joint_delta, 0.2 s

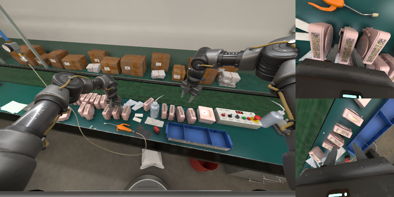R joints 106 25 -121 82 -68 18 17, 602 -266 254, 0 0 -100, -78 -63 0, 50. L joints 85 14 -126 51 -57 18 -56, 646 256 87, 0 0 -100, 19 98 0, 41. Torso joints 791. Base. Head 0 46. Camera 131 0 738, 70 0 -72, 0 -100 0

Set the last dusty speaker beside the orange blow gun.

L496498499495503500499494 B500500500
